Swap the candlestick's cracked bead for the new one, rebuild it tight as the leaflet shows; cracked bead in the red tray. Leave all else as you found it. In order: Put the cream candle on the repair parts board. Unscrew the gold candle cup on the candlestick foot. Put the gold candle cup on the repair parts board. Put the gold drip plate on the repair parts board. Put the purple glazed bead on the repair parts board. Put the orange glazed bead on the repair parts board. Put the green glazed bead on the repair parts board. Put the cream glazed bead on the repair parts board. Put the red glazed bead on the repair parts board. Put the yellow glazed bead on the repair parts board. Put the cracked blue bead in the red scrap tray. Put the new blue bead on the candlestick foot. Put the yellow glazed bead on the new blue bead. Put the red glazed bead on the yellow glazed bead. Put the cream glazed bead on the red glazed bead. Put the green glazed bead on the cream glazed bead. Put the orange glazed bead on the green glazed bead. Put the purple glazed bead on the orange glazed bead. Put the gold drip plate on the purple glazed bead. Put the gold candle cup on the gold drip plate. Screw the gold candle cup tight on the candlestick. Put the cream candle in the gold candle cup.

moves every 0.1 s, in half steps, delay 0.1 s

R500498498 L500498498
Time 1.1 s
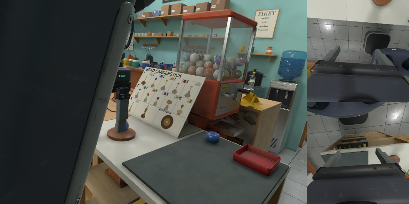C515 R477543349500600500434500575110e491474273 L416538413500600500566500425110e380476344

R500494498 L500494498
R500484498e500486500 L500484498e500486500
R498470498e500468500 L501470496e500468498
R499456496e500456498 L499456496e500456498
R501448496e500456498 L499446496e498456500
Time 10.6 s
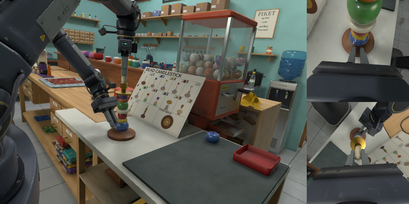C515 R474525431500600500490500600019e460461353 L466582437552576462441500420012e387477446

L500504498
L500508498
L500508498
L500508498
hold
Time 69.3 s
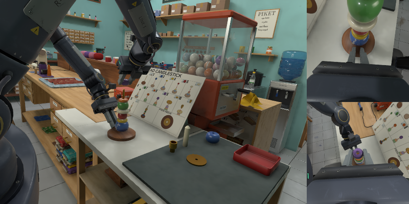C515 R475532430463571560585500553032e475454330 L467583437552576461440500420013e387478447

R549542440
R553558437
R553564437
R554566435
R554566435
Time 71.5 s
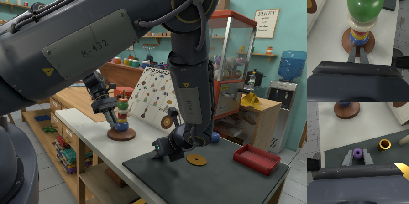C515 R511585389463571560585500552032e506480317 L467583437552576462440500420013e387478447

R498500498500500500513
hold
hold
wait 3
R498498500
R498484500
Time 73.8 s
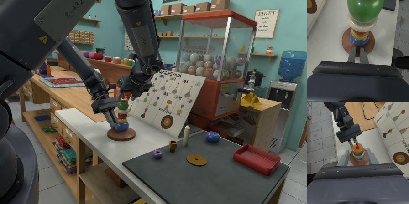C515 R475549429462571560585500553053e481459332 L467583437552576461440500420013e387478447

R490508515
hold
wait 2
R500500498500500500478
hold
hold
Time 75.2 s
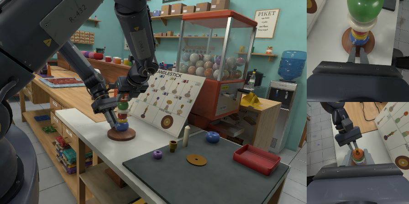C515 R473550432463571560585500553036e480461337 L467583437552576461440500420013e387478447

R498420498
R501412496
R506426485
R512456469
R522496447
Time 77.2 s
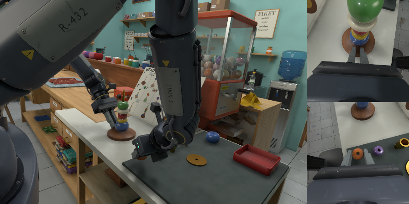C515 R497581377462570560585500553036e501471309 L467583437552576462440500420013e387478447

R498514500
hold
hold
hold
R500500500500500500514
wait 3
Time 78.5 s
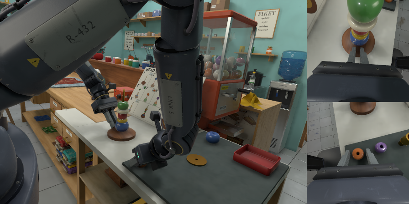C515 R497584377463571560585500553050e503473310 L467583437552576462440500420013e387478447

R482432544
R475428565500500500506
R471434579
R467440586500500500509
R465446590
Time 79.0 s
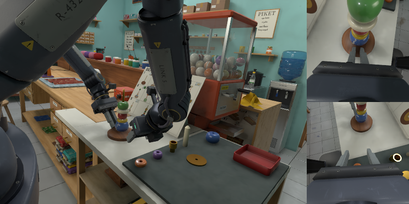C515 R493568389463571560585500553056e493463314 L467583437552576462440500420013e387478447

R465450592502500500503
R463452592
R461460591
R459474591
R457490587500502500497
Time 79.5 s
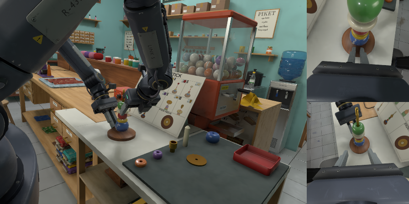C515 R483556414462571560585500553062e485460326 L467583437552576462440500420013e387478447

R459508575
R466518556
R479516533
R490508517502500500496
R495502505
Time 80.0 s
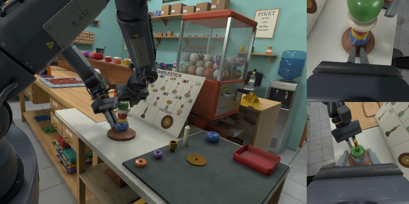C515 R474557432463571560585501552059e482464339 L467583437552576461440500420013e387478447

hold
hold
R500498498500500500480
hold
hold
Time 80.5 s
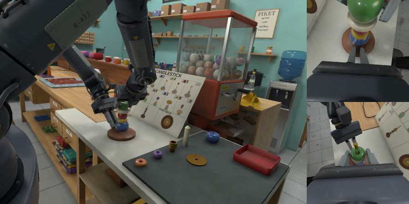C515 R473558433463570560585500552044e482464340 L467583437552576461440500420013e387478447

hold
R500500498500500500494
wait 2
R500476498
R500450498
R500420498
R500406498
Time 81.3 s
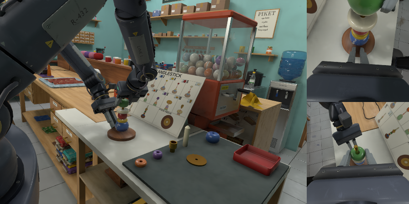C515 R473553433463570560585500552043e480462338 L467583437552576461440500420013e387478447

R500404498
R503416494
R515444480
R529478464
R548512446
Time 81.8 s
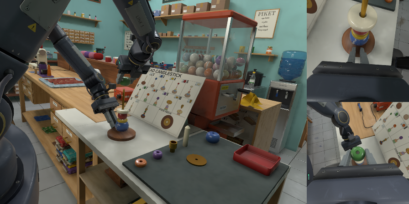C515 R475531431463571560585500552043e472453331 L467583437553576461440500420013e387478447

R560534434
R563550428
R563556428
R563558428
R561556428
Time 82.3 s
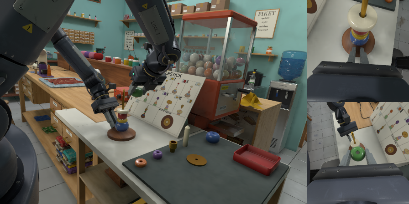C515 R489540415463570561585500552043e480455323 L467583437552576461440500420013e387478447

R559556430
R558556432
R562556430
R565556428
R561558430
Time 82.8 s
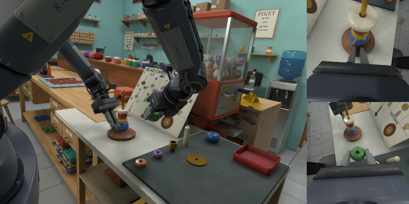C515 R506555396463570561585500552043e490461318 L467583437552576462440500420013e387478447

R558562432
R553568439
R548572444
R534572460
R517566478
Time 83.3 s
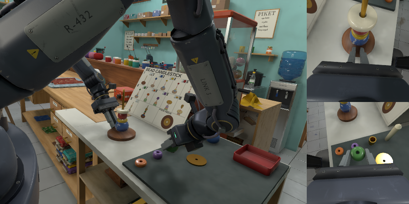C515 R521573379463570560585501552043e502472314 L467583437552576462440500420013e387478447

R505550491
R501530496
R500512500
hold
hold
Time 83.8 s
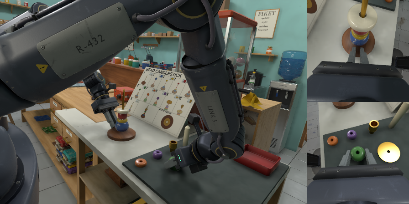C515 R524584376463570561585500552043e507480314 L467583437552576462440500420013e387478447

R500498500
hold
hold
hold
R498500500500500500513
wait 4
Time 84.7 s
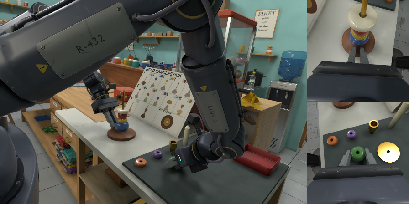C515 R524584376463570560585500552050e507480315 L467583437552576462440500420013e387478447

hold
hold
R498482500
R498458500
R490440511
R477436523500500500505
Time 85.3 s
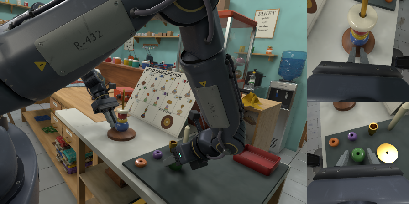C515 R524580376463570560585500552056e505477314 L467583437552576462440500420013e387478447

R455438544
R437448562500500500507
R427458572
R420464579500498500510
R422470578
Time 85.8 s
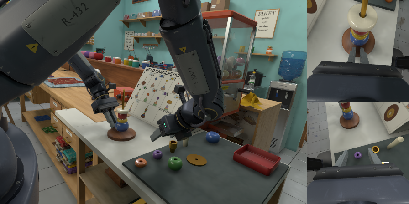C515 R511566389463570560585500552063e496466317 L467583437552576462440500420013e387478447

R422470578500500500503
R422470580
R422474580
R422482582
R426490580500500500496
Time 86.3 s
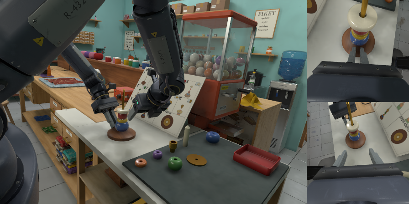C515 R490558411463571560585500553069e487461326 L467583437552576462440500420013e387478447

R434502581
R445516573
R462520555
R477516533
R490508515
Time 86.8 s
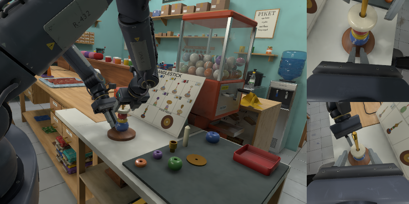C515 R475560430462571559585501553065e482465340 L467583437552576461440500420013e387478447

hold
R500498500
R500498500502500500479
hold
hold
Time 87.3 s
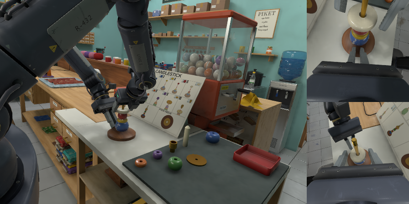C515 R473561433462570560585500553065e482466342 L467583437552576461440500420013e387478447

hold
hold
hold
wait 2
R500478498
R500452498
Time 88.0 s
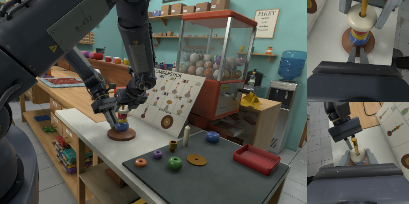C515 R473561433462570560585500553050e483466342 L467583437552576461440500420013e387478447

R498422498
R500404498
R500398498
R501400496
R506418487
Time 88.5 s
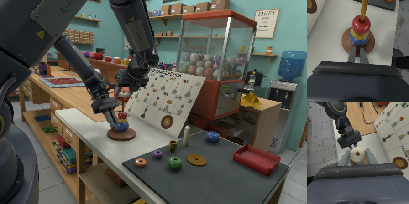C515 R473542432463570560585500553050e474457335 L467583437553576461440500420013e387478447

R514444472
R528470445500500500500
R541492423
R547512410
R547524408
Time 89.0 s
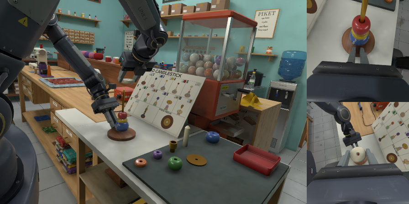C515 R479529422463571560585500552050e472451324 L467583437553576461440500420013e387478447

R546534408
R545540411
R545548411
R542554415
R542560419
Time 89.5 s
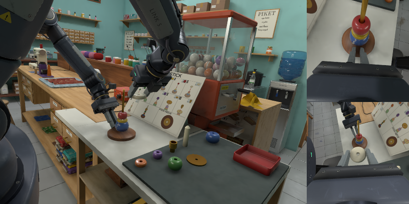C515 R491538398463570561585500552050e476450312 L467583437552576462440500420013e387478447

R541564423
R539568425
R537572426
R534574432
R534578434
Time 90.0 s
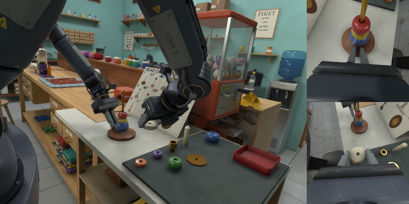C515 R502556378462570560585500553050e485456308 L467583437552576462440500420013e387478447

R531582442
R525588449
R517582464
R509566481e536544513
R501548492
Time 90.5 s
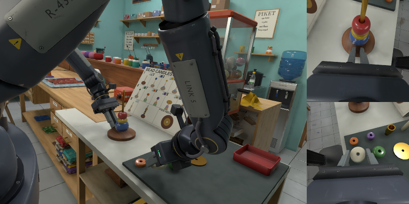C515 R510577364462570560585500553050e499468308 L467583437552576462440500420013e387478447

R500530498
hold
R498502500
R498500500
hold
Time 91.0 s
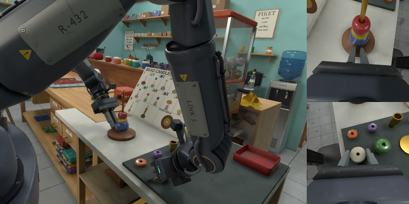C515 R510585363463570560585500552050e503473310 L467583437552576462440500420013e387478447

R498500500500500500514
hold
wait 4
R500496500
R498478502
R495458509
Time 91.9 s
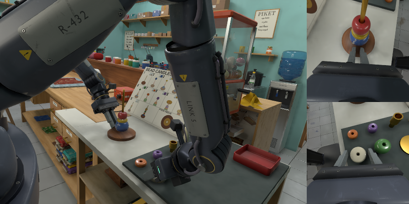C515 R510585363463570560585500552064e503473310 L467583437552576462440500420013e387478447

R481446536
R467446562
R456454581
R453464590500500500497
R450472596
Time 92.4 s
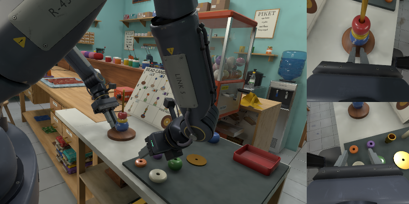C515 R504573375463571560585500553064e495465313 L467583437552576462440500420013e387478447

R450476596
R450476594
R450476598
R450478596
R448482596500500498495
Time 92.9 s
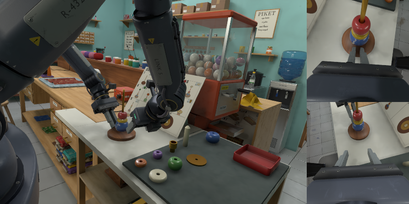C515 R491566400463571560585500553061e489462324 L467583437552576462440500420013e387478447

R448490596
R448500594500500500497
R452512584
R460520567
R471518546
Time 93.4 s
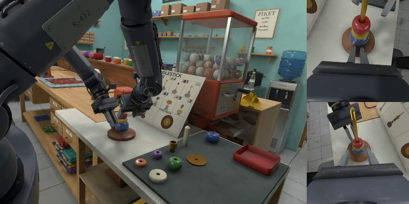C515 R478565425463571559585500553053e483465340 L467583437552576461440500420013e387478447

R482512528
R493506509
R498502502
hold
R500498498
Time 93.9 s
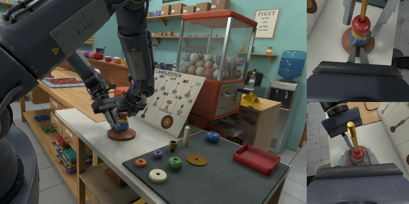C515 R473568433463571560585500553053e482469346 L467583437552576461440500420013e387478447

R500498498502500500479
hold
hold
hold
hold
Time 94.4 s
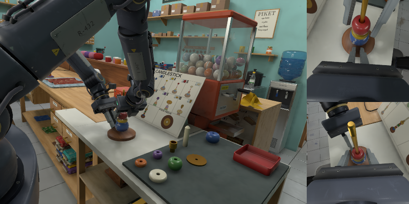C515 R473568433463570560585500553045e483469346 L467583437553576461440500420013e387478447

hold
hold
hold
R500476498
R500448498
R500418498
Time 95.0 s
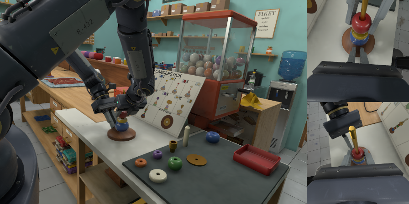C515 R473565433463570560585500553038e482468345 L467583437552576461440500420013e387478447

R498400498
R500388498
R500390498
R503402496
R507424491
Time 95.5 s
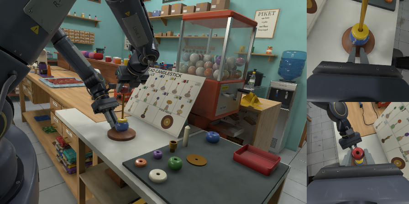C515 R473538432463571560585500553038e471456337 L467583437553576461440500420013e387478447

R524452471500500500500
R544476450
R562500432
R572518423e523498467
R574532418
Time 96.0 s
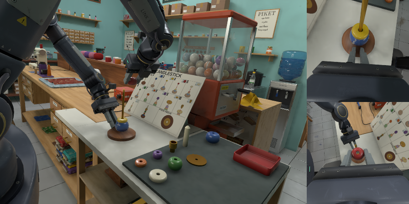C515 R484531421463571560585500552038e471451327 L467583437552576461440500420013e387478447

R570534419
R572540419
R570542423
R567546425
R570550423
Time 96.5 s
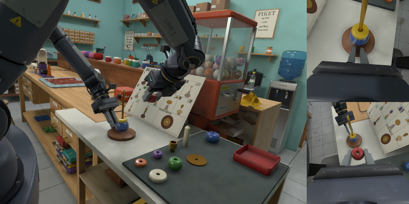C515 R503541400463570560585500553038e479453320 L467583437552576462440500420013e387478447

R567552425
R565554426
R565556426
R565560428
R562564430
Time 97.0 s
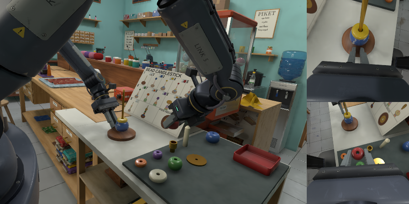C515 R521555381463570560585500553038e490461317 L467583437552576462440500420013e387478447

R560566434
R555572439
R548578444
R534576462
R519570479
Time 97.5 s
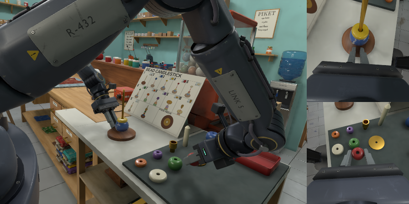C515 R536575364462570560585500553038e504476315 L467583437552576462440500420013e387478447

R507552491
R500530498
R498512500
hold
hold
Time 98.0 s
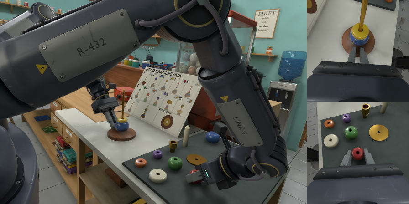C515 R537585363463571560585500553038e509484315 L467583437552576462440500420013e387478447

hold
hold
hold
hold
hold
R498500502500500500513
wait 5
R498486498
R498466498
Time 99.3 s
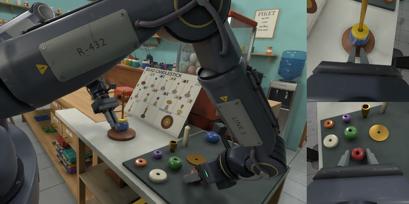C515 R537585363463571560585500553051e509484315 L467583437552576462440500420013e387478447

R493448505
R481444518e473458508
R465448535500500500503
R443460557
R427472570500500500505
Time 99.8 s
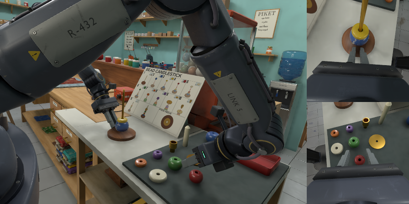C515 R534573367463571560585500552051e504475316 L467583437552576462440500420013e387478447

R422484578
R423488576
R420490578
R425490574500500500504
R423490576
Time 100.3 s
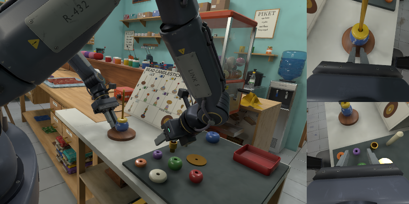C515 R514569386463571560585500552056e495467322 L467583437552576462440500420013e387478447

R423490576
R424490576
R422492578
R424494576
R424498578
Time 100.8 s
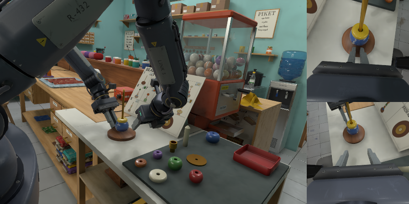C515 R494567407463571560585500552060e488464331 L467583437552576462440500420013e387478447

R428506581e472510557
R436514578500500500497
R450520568
R464522553
R477516535
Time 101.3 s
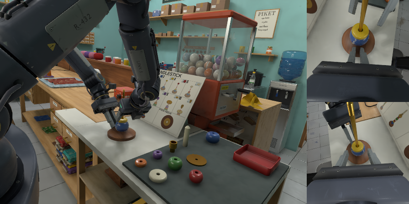C515 R477569427463571560585500553056e482467345 L467583437553576461440500420013e387478447

R489508519
R495502505
hold
hold
hold
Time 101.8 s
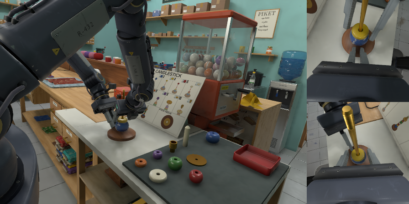C515 R473572433463571560585500553057e481470349 L467583437553576461440500420013e387478447

R500498498500500500480
hold
hold
hold
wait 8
R501474496
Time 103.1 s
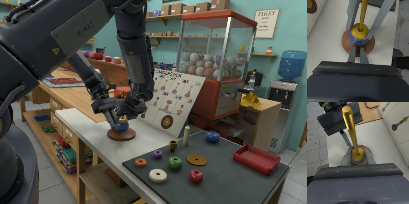C515 R473572433463571560585500553042e481470349 L467583437553576461440500420013e387478447

R501446496
R500416498
R500398498
R500386498
R500386498
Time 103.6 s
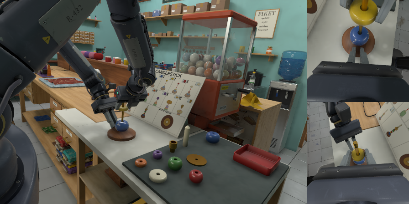C515 R473556432463571560585500553042e474461343 L467583437553576461440500420013e387478447

R500396498
R503412492
R516444474
R529476454
R542510429
